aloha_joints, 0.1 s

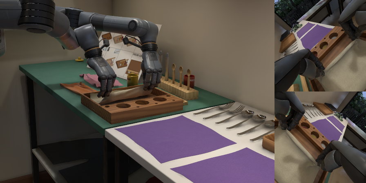R joints 91 27 -94 103 69 -90 142, 521 61 864, -8 14 -99, 71 -69 -15, 0, tips 14 45 122, 24 50 125, 6 49 125, -13 48 121. L joints 66 47 -59 72 94 -68 -32, 668 162 867, -11 14 -98, -40 90 17, 0, tips 16 -39 125, 24 -53 125, 6 -52 126, -13 -47 121. Torso joints 601. Base. Camera 724 -1242 1264, -6 96 -29, 100 7 2
[1.144, 0.820, -1.034, 1.265, 1.649, -1.179, -0.561, 0.00, 0.016, -0.039, 0.125, 0.024, -0.053, 0.125, 0.006, -0.052, 0.126, -0.013, -0.047, 0.121, 1.584, 0.474, -1.634, 1.798, 1.196, -1.563, 2.477, 0.00, 0.014, 0.045, 0.122, 0.024, 0.050, 0.125, 0.006, 0.049, 0.125, -0.013, 0.048, 0.121, 0.601, 0.000, 0.000, 0.000]

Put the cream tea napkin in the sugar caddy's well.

[1.150, 0.804, -1.041, 1.247, 1.641, -1.180, -0.561, 0.00, 0.024, -0.082, 0.101, 0.022, -0.030, 0.113, 0.006, -0.036, 0.117, -0.013, -0.047, 0.121, 1.578, 0.479, -1.639, 1.799, 1.190, -1.558, 2.477, 0.00, 0.022, 0.078, 0.102, 0.022, 0.027, 0.112, 0.006, 0.036, 0.118, -0.013, 0.048, 0.121, 0.601, 0.000, 0.000, 0.000]
